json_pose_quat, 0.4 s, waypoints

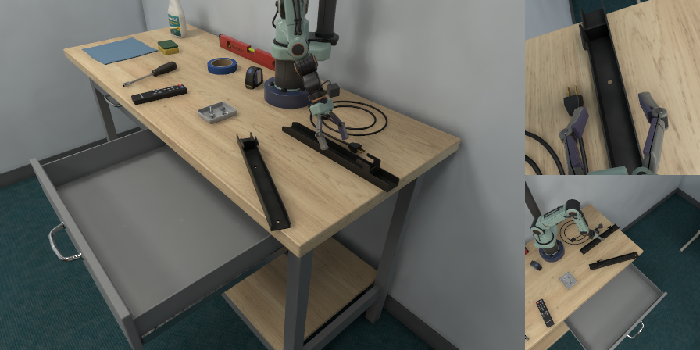R 333 127 924, 42 41 -81, 70 -71 0, 64. Camera 1168 29 1435, -79 -8 -60, -10 100 -1
{"arm": {"position": [0.333, 0.127, 0.924], "rotation": [0.116, -0.880, -0.362, -0.286], "gripper": 0.064}}

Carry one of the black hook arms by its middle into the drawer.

{"arm": {"position": [0.339, 0.134, 0.902]}}
